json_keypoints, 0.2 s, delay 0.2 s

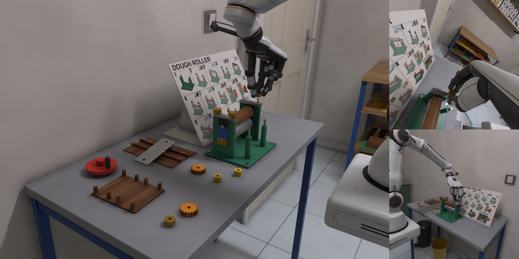R 514 -130 190, 1 -1 -100, -19 -98 1, 15, tips 21 49 176, 34 85 177, 9 86 178, -15 61 79, -31 59 72. Base. Camera 51 881 496, 54 -76 -38, -81 -58 1
{"arm": {"points": [513.4, -128.9, 310.0, 517.6, -112.8, 189.8, 510.7, -147.2, 190.1], "thumb": [21.3, 48.9, 176.2], "index": [33.9, 84.6, 177.4], "middle": [8.9, 86.1, 177.9], "ring": [-14.7, 60.7, 79.4], "little": [-31.1, 59.2, 72.1]}, "base": [0.0, 0.0, 0.000]}

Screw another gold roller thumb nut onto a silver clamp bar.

{"arm": {"points": [515.0, -133.2, 306.2, 515.6, -123.4, 186.2, 511.6, -143.2, 186.2], "thumb": [21.1, 65.3, 171.1], "index": [32.1, 76.7, 174.8], "middle": [8.9, 77.8, 174.7], "ring": [-14.7, 60.9, 79.3], "little": [-30.4, 59.1, 72.1]}, "base": [0.0, 0.1, 0.000]}
